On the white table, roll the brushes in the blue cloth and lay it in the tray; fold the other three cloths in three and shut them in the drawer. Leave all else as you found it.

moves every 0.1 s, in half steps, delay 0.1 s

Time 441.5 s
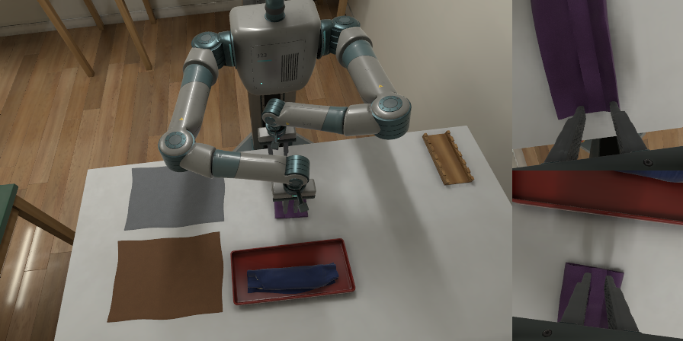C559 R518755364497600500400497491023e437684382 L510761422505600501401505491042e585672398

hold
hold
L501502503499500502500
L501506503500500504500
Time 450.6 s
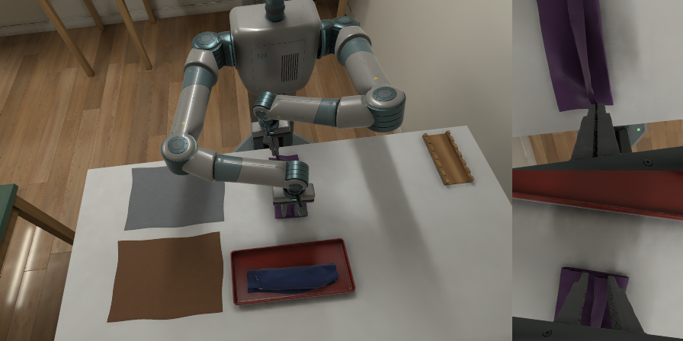C559 R518763364497600500400497491031e438689382 L507752422510599501401510491003e578664399

hold
hold
hold
R499498502498500499496
R497496501498500499490
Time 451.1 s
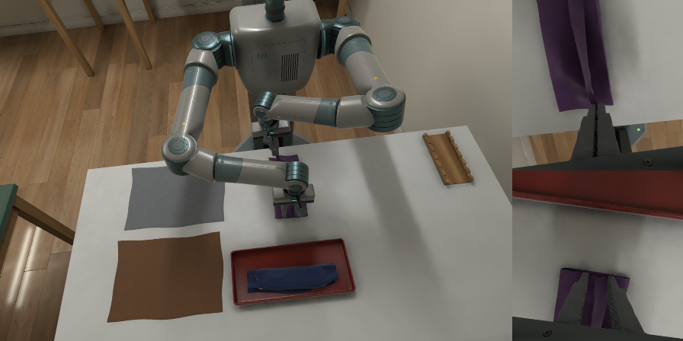C559 R518764364497600500400497491030e438689382 L507752422510599501401510491003e578664399

R495496502
R495496502499500497496
R495498502
R495498502502500496496
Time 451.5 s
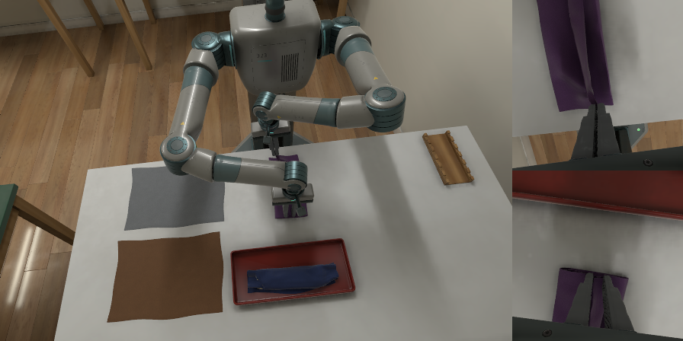C559 R518764364498600499400498491017e436689382 L507752422510599501401510491003e578664399

R493498501
R493498501501500498496
R493498501499500497500
R494498504499500497497
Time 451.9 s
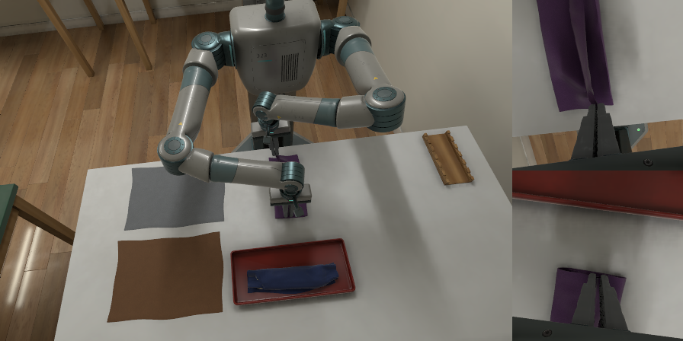C559 R516764364499600500400499491008e434690383 L507752422510599501401510491003e579664399

R494498504
R495498502501500498500
R495498502501500498500
R495498502
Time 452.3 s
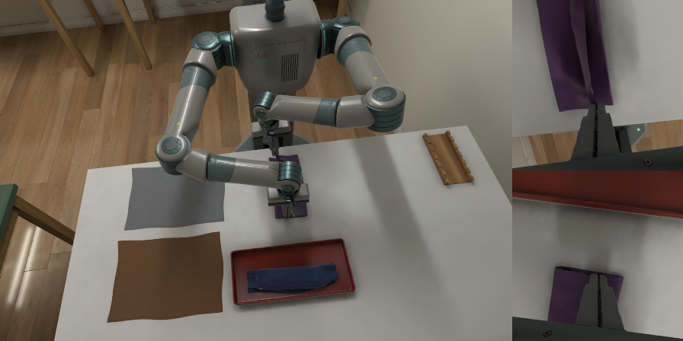C559 R515764364501600500400501491002e432690383 L507752422510599501401510491003e579664399

R496496503499500497500
hold
hold
hold
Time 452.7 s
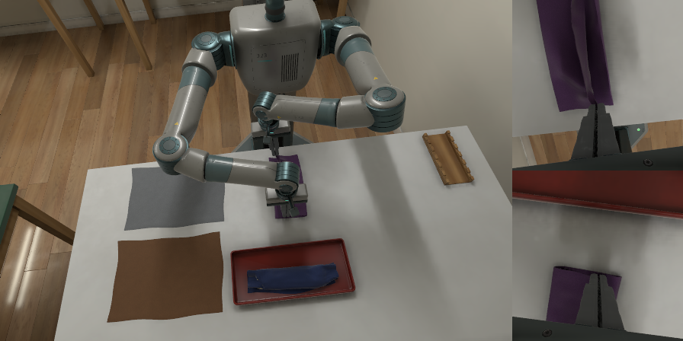C559 R515764364502600500400502491002e431690383 L507752422510599501401510491003e579664399

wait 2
R499496502501500498500 L501502503
R497492501501500494500 L500506504501500498500
R496486500502500492500 L500512504500500496500
R496482500501500489500 L498516504501500494500
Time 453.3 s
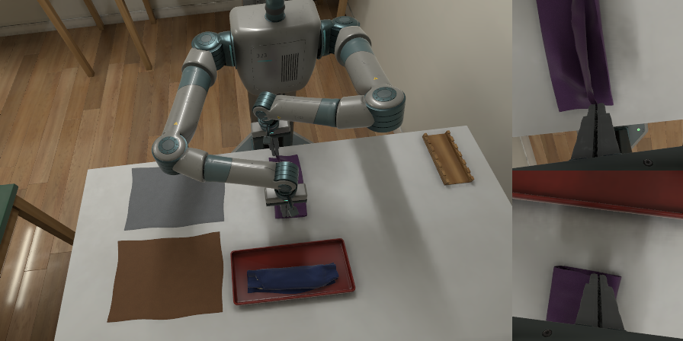C559 R515763364504600500400504491002e429690383 L507753422511599502401511491003e578665398

R496480500502500487500 L498518504501500494500
R496480500503500486500 L500518504501500494500
R496482500501500485500 L500518504500500491500
R496482500501500485500 L500518504500500491500
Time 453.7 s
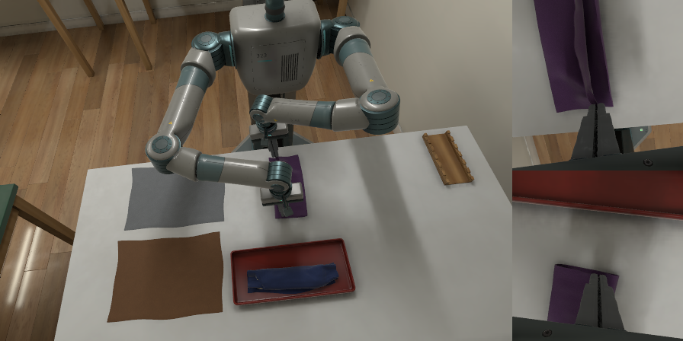C559 R514760364511599501401511491002e424691385 L506756422514599502401514491003e574667398

R493486501501500485500 L498514504500500491500
R493488501502500483500 L498510504501500489500
R493494501503500481500 L498508504502500487500
R495498502503500481500 L498504504501500485500
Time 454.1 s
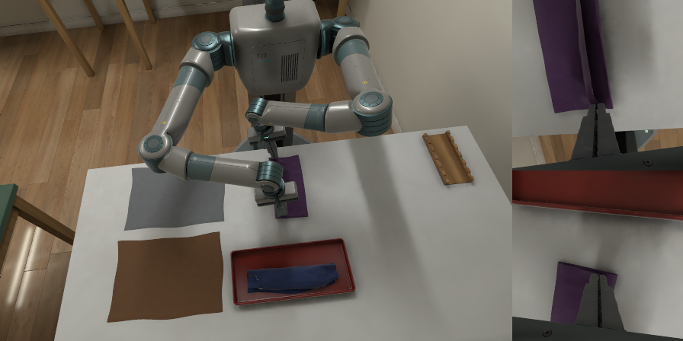C559 R513758363519598502402519491002e417692386 L506758422520598503402520491003e569668398

R493500501504500479500 L494504504503500481500
R493500501503500477500 L492502503502502479500
R490502502503500477500 L490502502503502477500
R491502500503500477500 L490500502503500477500
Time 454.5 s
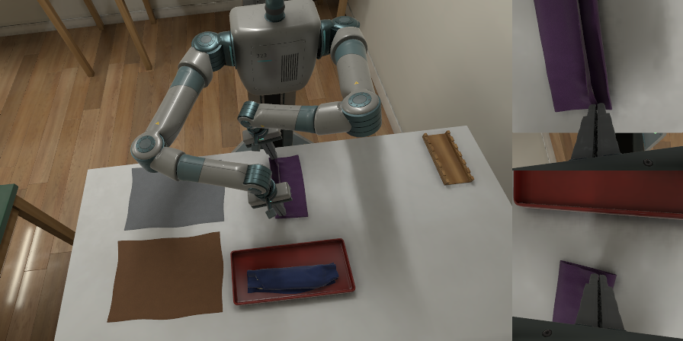C559 R511759363531595504405531492002e410697390 L505759422530595504405530492003e560668398

R493500501502500479500 L492500503502500479500
R495500502502500483500 L494500504502500483500
hold
hold
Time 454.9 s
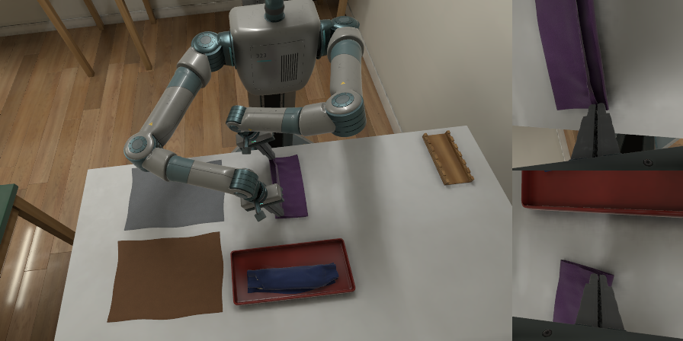C559 R510759363541591505409541492002e404700393 L503759422541591505409541493003e552668399

hold
hold
hold
hold
